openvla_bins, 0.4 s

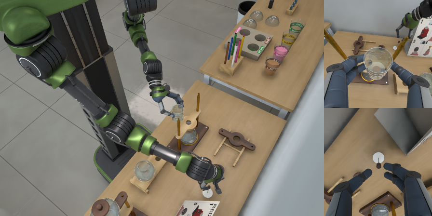R 217 342 1174, 6 59 80, -95 28 -13, 26, tips 0 -22 145, 12 21 147, -12 21 147. L 68 11 1251, 69 71 15, -58 67 -47, 50, tips 0 33 145, 12 -34 146, -12 -33 146. Base. Camera 1286, -6 -59 -80

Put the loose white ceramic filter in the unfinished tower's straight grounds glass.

129 128 128 128 128 128 53 128 128 128 128 128 128 128 128 128 158 131 129 126 108 102 71 128 128 128 128 128 128 128 128 128 128 128 128
